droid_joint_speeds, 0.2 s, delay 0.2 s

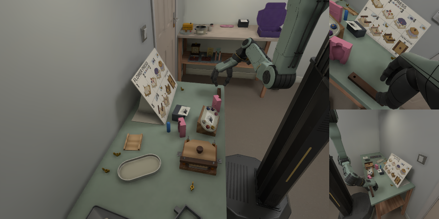R joints 72 -8 106 38 -95 -79, 295 -249 77, 1 6 -100, 98 21 2, 31, tips 19 31 149, 27 82 150, 5 82 150, -17 82 146. Torso joints 787. Base. Camera 299 803 677, 27 -73 -62, -95 -31 -4

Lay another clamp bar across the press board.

[-0.02, -0.01, -0.28, 0.00, 0.24, -0.16, 0.70, 0.000, 0.000, 0.000, 0.000, 0.000, 0.000, 0.000, 0.000, 0.000, 0.000, 0.000, 0.000, 0.000, 0.000, 0.000, 0.00]
